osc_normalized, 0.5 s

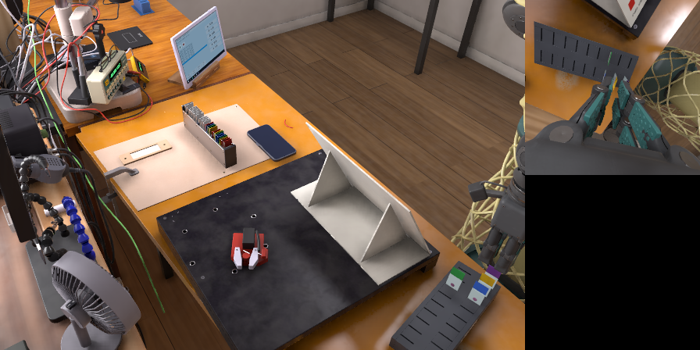R 500 26 145, 1 0 -100, -99 -12 -1, 12. Base. Camera 1157 195 824, -46 -59 -67, -78 62 -1

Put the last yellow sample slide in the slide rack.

[-0.036, 0.006, -0.274, -0.003, 0.004, -0.005, 0.79, 0.000, 0.000, 0.000]
